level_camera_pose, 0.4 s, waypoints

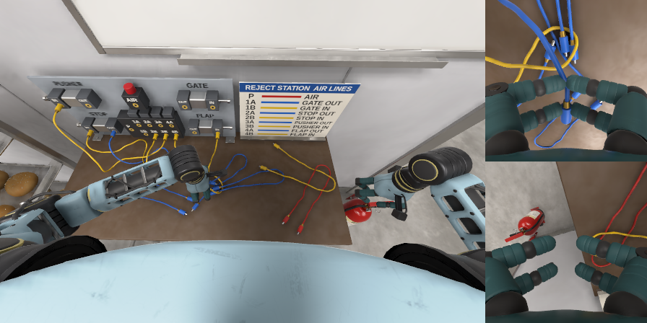R 390 545 163, 0 100 0, -95 0 31, 20, tips 19 -18 109, 19 18 109, -19 18 109, -19 -18 109. L -138 598 221, -2 99 11, 15 11 -98, 0, tips 19 7 107, 19 -8 107, -19 -11 107, -19 12 107. Base. Head 1 62. Camera 675, 0 88 47, 100 0 0
R598636291500600500405500531020t500500500i500500500m500500500r500500500 L465649305498599511515511402000t500500500i500500500m500500500r500500500 B500500500 E500500

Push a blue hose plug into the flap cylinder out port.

Rt500499499 L460646316509598515448518417000t499489491i500516486m500516486r500483486
